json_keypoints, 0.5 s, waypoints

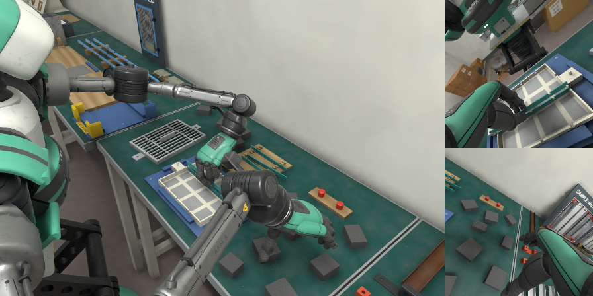R 497 -316 142, 0 0 -100, 100 1 0, 96, tips 15 -12 123, 21 106 124, 4 106 125, -13 107 122, -28 104 102. L 465 28 49, -5 -5 -100, 96 26 -6, 0, tips 15 -40 125, 24 -54 126, 6 -54 125, -10 -42 58, -22 -41 53. Base. Camera 215 -658 670, 32 75 -58, 92 -40 -2
{"right": {"points": [497.3, -316.2, 262.2, 438.9, -316.7, 142.4, 554.9, -315.6, 142.1], "thumb": [14.9, -12.0, 123.1], "index": [21.1, 105.6, 124.2], "middle": [3.9, 106.3, 125.3], "ring": [-12.5, 106.7, 121.6], "little": [-28.2, 104.4, 102.2]}, "left": {"points": [471.0, 33.5, 168.6, 474.5, 30.2, 48.2, 455.3, 25.0, 49.5], "thumb": [14.8, -39.6, 124.6], "index": [23.6, -53.7, 125.9], "middle": [6.1, -54.1, 124.8], "ring": [-9.8, -42.4, 57.7], "little": [-21.5, -40.9, 52.6]}, "base": [0.0, 0.0, 0.000]}

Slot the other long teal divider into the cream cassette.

{"right": {"points": [497.3, -316.1, 262.7, 438.9, -316.6, 142.9, 554.9, -315.5, 142.5]}, "left": {"points": [473.8, 33.1, 162.3, 476.0, 30.6, 41.9, 456.7, 25.4, 43.3], "thumb": [15.8, -47.3, 122.3], "index": [22.8, -49.8, 124.6], "middle": [5.8, -50.5, 123.2], "ring": [-9.9, -41.7, 57.3], "little": [-21.2, -40.9, 52.6]}, "base": [0.6, 0.3, 0.000]}
